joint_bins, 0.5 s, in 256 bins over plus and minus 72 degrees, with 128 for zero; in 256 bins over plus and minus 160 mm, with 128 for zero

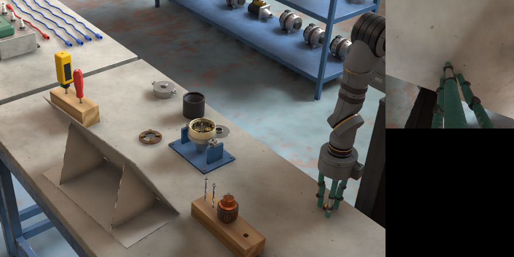R joints -40 39 55 122 3 4 -76, 481 108 821, 0 0 -100, 95 -32 -1, 37. Torso joints 835. Base. Camera 1571 839 1953, -51 -64 -57, -79 61 2

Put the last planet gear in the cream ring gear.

129 127 127 129 126 129 131 51 128 128 128 128
